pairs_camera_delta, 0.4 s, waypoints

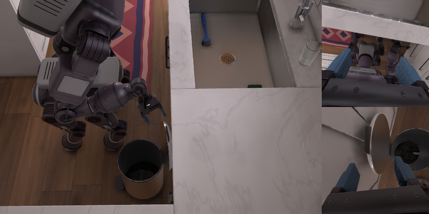R -25 49 1520, 42 79 44, -89 46 2, 75. L 83 -479 1212, 1 52 85, 1 85 -52, 94. Camera 1971, -1 -52 -85

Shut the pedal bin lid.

R: position x=+32 y=+53 z=+22 rotation rx=-0.4 ry=+0.3 rz=-0.7 grip=-8 | L: position x=+0 y=+0 z=+0
